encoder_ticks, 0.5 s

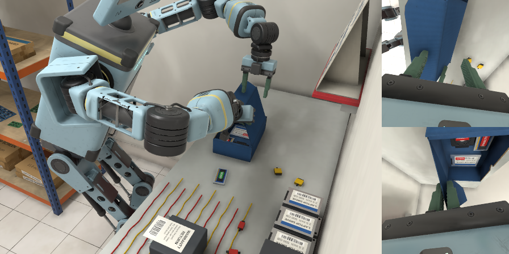R joints 123 38 -110 113 66 -30 10, 533 -33 149, 39 62 -68, -92 28 -27, 8. L joints 137 15 -111 76 121 -78 -55, 556 52 224, -6 -12 -99, 95 -33 -2, 69. Torso joints 417. Base. Camera 477 -1034 806, -11 82 -57, 99 14 -1
3445,2484,800,3328,2800,1711,2157,8,3612,2219,784,2909,3427,1160,1419,69,417,0,0,2048

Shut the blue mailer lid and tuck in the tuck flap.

3445,2486,804,3323,2799,1703,2175,0,3502,2094,775,2641,3497,959,1319,46,418,0,0,2048
